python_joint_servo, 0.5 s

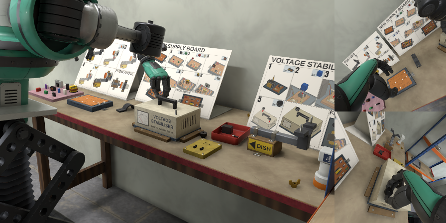R joints 84 6 -88 58 59 -116 151, 553 -87 828, 1 -1 -100, -19 -98 1, 18, tips 14 29 124, 24 62 126, 6 62 125, -10 43 56, -22 42 51. L joints 83 81 -73 135 59 -71 57, 448 244 953, 0 0 -100, -100 1 0, 43, tips 15 -18 124, 24 -76 126, 6 -76 125, -10 -40 66, -22 -39 60. Torso joints 227. Base. Camera -419 -915 1192, 73 60 -32, 64 -77 1
right.servo_j([1.461, 0.097, -1.537, 1.004, 1.033, -2.016, 2.629])
right.gripper.move(0.018)
right.move_thumb(0.014, 0.029, 0.124)
right.move_index(0.024, 0.062, 0.126)
right.move_middle(0.006, 0.062, 0.125)
right.move_ring(-0.010, 0.043, 0.056)
right.move_little(-0.022, 0.042, 0.051)
left.servo_j([1.444, 1.410, -1.273, 2.348, 1.033, -1.246, 0.999])
left.gripper.move(0.043)
left.move_thumb(0.015, -0.018, 0.124)
left.move_index(0.024, -0.076, 0.126)
left.move_middle(0.006, -0.076, 0.125)
left.move_ring(-0.010, -0.040, 0.066)
left.move_little(-0.022, -0.039, 0.060)
torso.move(0.227)
base.move(0.000, 0.000, 0.000)

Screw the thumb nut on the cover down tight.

right.servo_j([1.468, 0.122, -1.548, 1.059, 1.020, -1.999, 2.572])
right.gripper.move(0.005)
right.move_ring(-0.011, 0.042, 0.056)
right.move_little(-0.021, 0.041, 0.052)
left.servo_j([1.443, 1.409, -1.273, 2.346, 1.032, -1.246, 0.999])
left.move_thumb(0.015, -0.019, 0.125)
left.move_ring(-0.010, -0.039, 0.066)
left.move_little(-0.021, -0.039, 0.059)
